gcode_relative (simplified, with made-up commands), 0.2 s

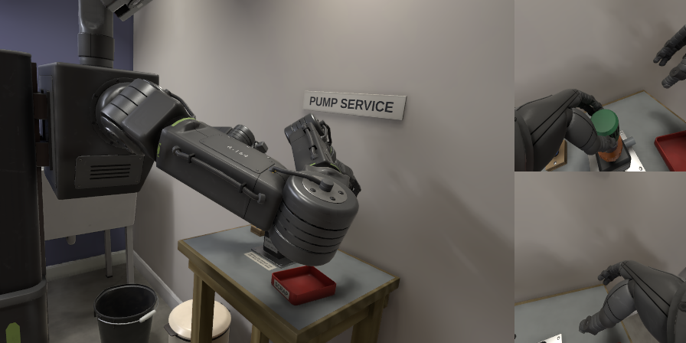R 527 -248 213, 31 40 -86, 79 -61 0, 70, tips 13 -2 104, 20 81 106, 5 80 105, -8 34 56, -18 33 50. L 497 -114 161, 3 -50 -86, -100 -5 0, 38, tips 13 -13 105, 20 -64 105, 3 -64 105, -8 -34 51, -18 -33 46. Camera -112 -748 421, 61 76 -21, 79 -61 9

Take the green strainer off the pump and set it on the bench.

T1 G91 G1 X-0.4 Y0.7 Z0.0 A0.0 B0.0 C0.0 S69.6
T2 G91 G1 X-17.4 Y-4.2 Z7.9 A0.0 B0.0 C-1.8 S23.3
T2 M100 (thumb) -1.3 5.9 5.3
T2 M100 (index) 0.3 -3.8 2.0
T2 M100 (middle) 0.3 -3.3 2.3
T2 M100 (ring) 0.1 0.1 -1.3
T2 M100 (little) 0.0 0.0 -1.0
